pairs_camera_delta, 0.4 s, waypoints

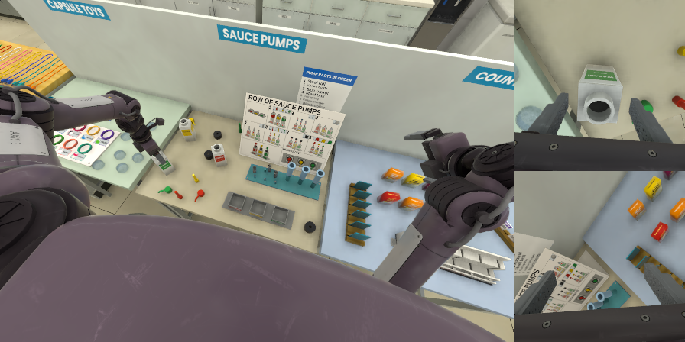R 412 -32 467, 20 -15 97, 44 90 5, 110. L -439 -68 823, 0 50 86, 68 64 -37, 76. Base. Camera 1580, 0 -50 -87

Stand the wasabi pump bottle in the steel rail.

R: position x=+0 y=+0 z=+0 rotation rx=+0.1 ry=+0.0 rz=+0.0 | L: position x=+0 y=+11 z=+19 rotation rx=+0.0 ry=+0.2 rz=+0.3 | base forward=-1 left=-1 turn_left=+0.0
